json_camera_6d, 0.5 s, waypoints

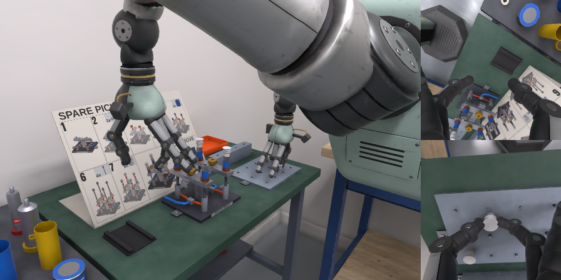R 230 83 1073, -2 94 34, -64 25 -73, 15, tips 0 -18 144, 23 94 137, 0 15 145, -23 97 134. L -131 37 615, -3 94 33, -96 -11 24, 50, tips 0 35 145, 23 -99 133, 0 -33 147, -23 -96 135. Base. Camera 463, 2 -94 -33
{"right": {"position": [0.230, 0.083, 1.073], "rotation": [0.766, 0.228, -0.601, -0.643, 0.246, -0.725], "gripper": 0.015, "thumb": [0.000, -0.018, 0.144], "index": [0.023, 0.094, 0.137], "middle": [0.000, 0.015, 0.145], "ring": [-0.023, 0.097, 0.134]}, "left": {"position": [-0.131, 0.037, 0.615], "rotation": [-0.264, 0.315, -0.912, -0.964, -0.113, 0.240], "gripper": 0.050, "thumb": [0.000, 0.035, 0.145], "index": [0.023, -0.099, 0.133], "middle": [0.000, -0.033, 0.147], "ring": [-0.023, -0.096, 0.135]}, "base": [0.000, 0.000, 0.000]}

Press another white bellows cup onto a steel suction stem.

{"right": {"position": [0.231, 0.065, 1.066], "rotation": [0.766, 0.228, -0.601, -0.643, 0.246, -0.725], "gripper": 0.000, "thumb": [0.000, 0.005, 0.133], "index": [0.023, 0.083, 0.143], "middle": [0.000, -0.019, 0.126], "ring": [-0.023, 0.084, 0.142]}, "left": {"position": [-0.131, 0.037, 0.615], "rotation": [-0.264, 0.316, -0.911, -0.964, -0.113, 0.241], "gripper": 0.050, "thumb": [0.000, 0.035, 0.145], "index": [0.023, -0.104, 0.128], "middle": [0.000, -0.033, 0.147], "ring": [-0.023, -0.100, 0.132]}, "base": [0.000, 0.000, 0.000]}
